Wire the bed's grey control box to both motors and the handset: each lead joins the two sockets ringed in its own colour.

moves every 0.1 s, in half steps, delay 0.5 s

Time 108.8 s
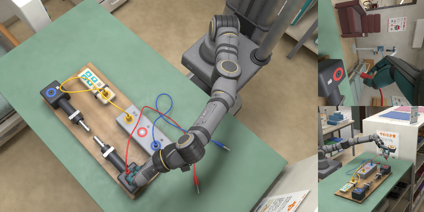C567 R483704283437573526445482418004t513528604i513551605m506538553e560693361

R500518500509496504500
R499510502
hold
hold
hold
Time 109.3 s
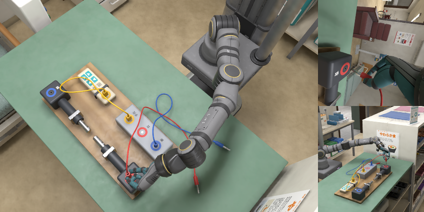C567 R483710282426559532458497409004t513528604i513551605m506538553e563697359

R499502502502498501500
R500506500505498507500
R502510501506500510500
R503510499506500510500
R500512500
R497512501
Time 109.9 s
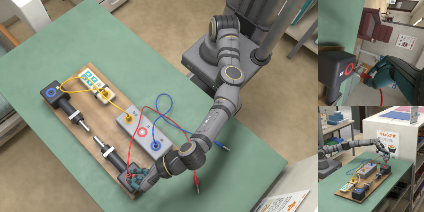C567 R483712282424557533460500408004t513528604i513551605m506538553e564698359

R497510501
R499510502
R499510502
R499510502
R499508502
